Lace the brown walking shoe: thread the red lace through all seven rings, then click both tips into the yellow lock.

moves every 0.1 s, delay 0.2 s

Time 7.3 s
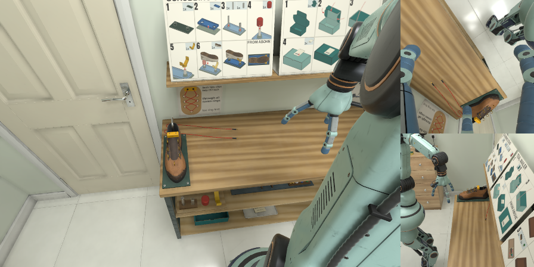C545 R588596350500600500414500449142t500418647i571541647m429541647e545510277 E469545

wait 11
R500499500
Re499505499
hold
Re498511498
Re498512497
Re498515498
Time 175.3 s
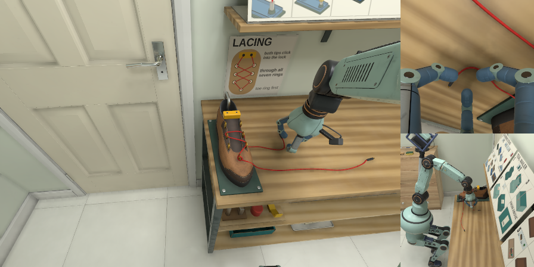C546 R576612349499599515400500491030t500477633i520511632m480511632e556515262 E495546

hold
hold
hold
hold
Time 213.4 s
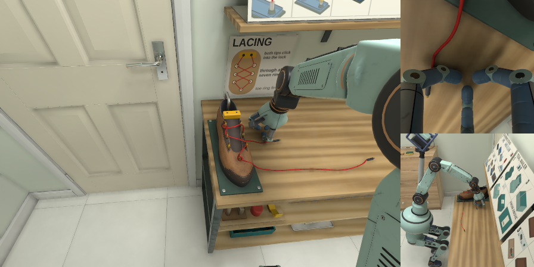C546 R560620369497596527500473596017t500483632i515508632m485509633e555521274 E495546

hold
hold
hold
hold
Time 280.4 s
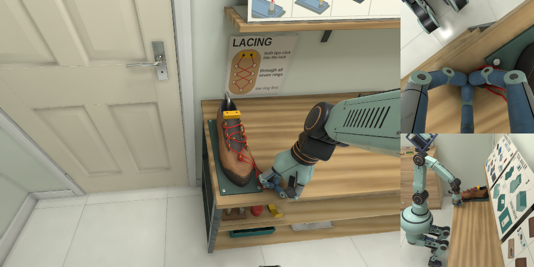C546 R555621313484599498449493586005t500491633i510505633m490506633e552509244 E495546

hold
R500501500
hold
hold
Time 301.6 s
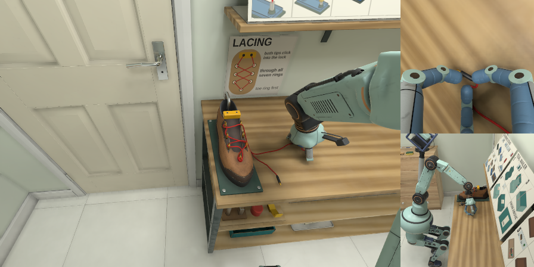C546 R594621350545588516417548473016t500483633i514508632m487507631e555517267 E495546

Rm498504503
hold
hold
hold
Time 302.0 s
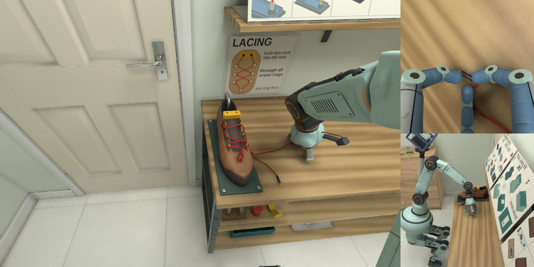C546 R594620349545588516417548472016t500483633i514508633m487508632e555517267 E495546

Rm497504503
R501501499499497500500
R501500498499491499500
R501501497500488499500
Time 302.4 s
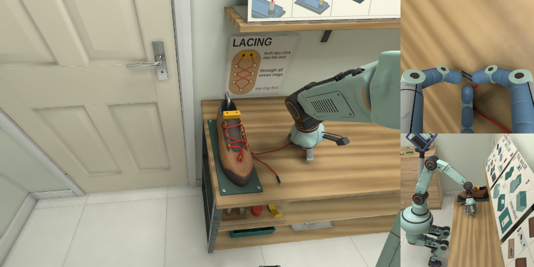C546 R594620349545588516417548472016t500483633i514508633m486508632e555517267 E495546

R500503497500488500500
R500504497499491500500
R500503498
Rm501506502
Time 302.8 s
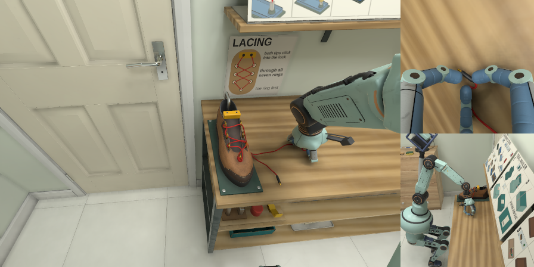C546 R594620349542588523422548459018t500483633i514508633m484506633e555515264 E495546

Rm501507502
hold
Rm502508502
R500504499
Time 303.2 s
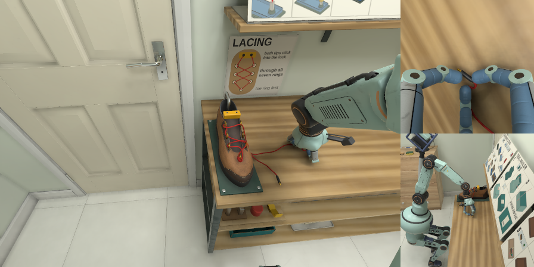C546 R594620349542588523423548458017t500483633i514508633m484506633e555515263 E495546

R500505499m502508501
R500500500500500500500m502509501
hold
hold
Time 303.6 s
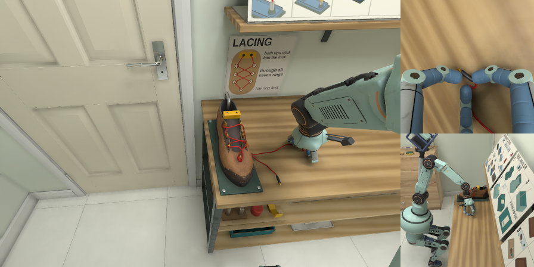C546 R594620349542588524423548458017t500483633i514508633m485506632e555515263 E495546

R500502499m500505502
Rm499505502
Rm499504502
hold
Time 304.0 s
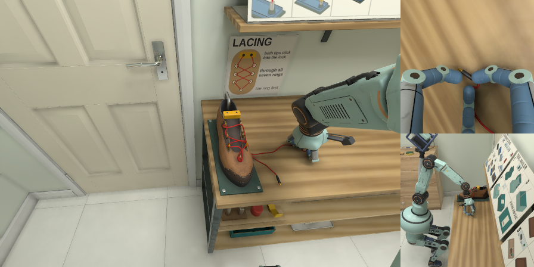C546 R594620349542588524423548458017t500483633i514508633m487510632e555515263 E495546

hold
Rm498503503
R500501499499500499500
R500494498m498503503
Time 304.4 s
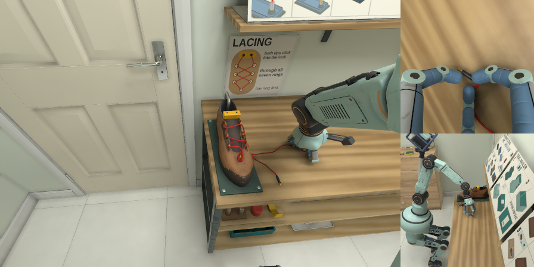C546 R594620349542588524423548458017t500483633i514508633m487510632e555515263 E495546

R499485498499501500500m498502502
R493477498499509500500m499500500
R487473497499516499500m500497498
R489482498499513499500m501497498
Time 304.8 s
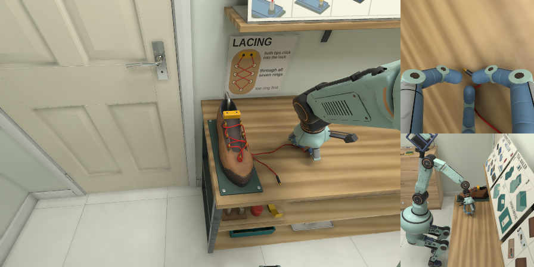C546 R594615348542588522422548459019t500483633i514508633m485512635e555514261 E495546

hold
Rm501498499
hold
hold
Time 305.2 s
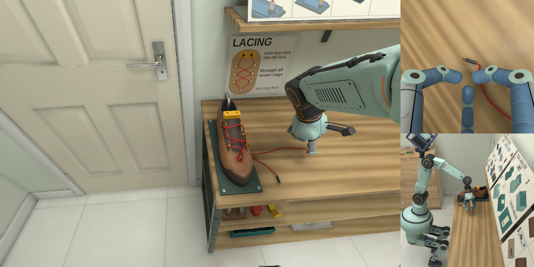C546 R590609347546588515418548470017t500483633i514508633m486509633e554514260 E495546

hold
hold
hold
hold
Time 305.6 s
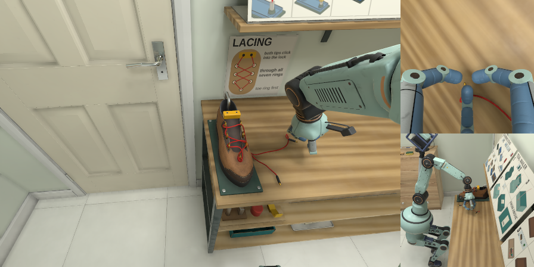C546 R590609347546588515418548470017t500483633i514508633m486508633e554514261 E495546

hold
hold
hold
R497501506500509500500
R494502513500518501500
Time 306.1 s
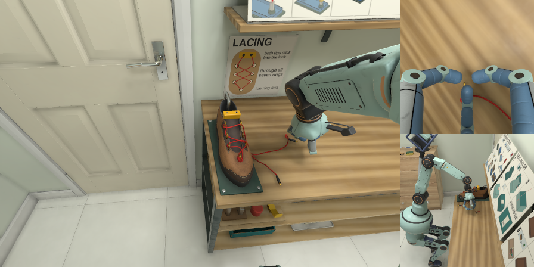C546 R590609347546588515418548470017t500483633i514508633m486508632e554514261 E495546

R491504520500526501500
R490505523501531500500
R489505525501534500500
R490505525500533500500
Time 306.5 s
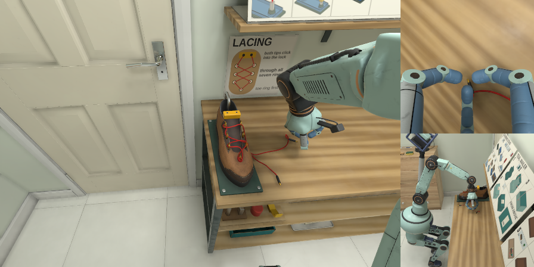C546 R588610352547588504412547491017t500483633i514508633m486508632e554518270 E495546

R492504521500528500500
R494503515500520500500
R497502507501511500500
hold
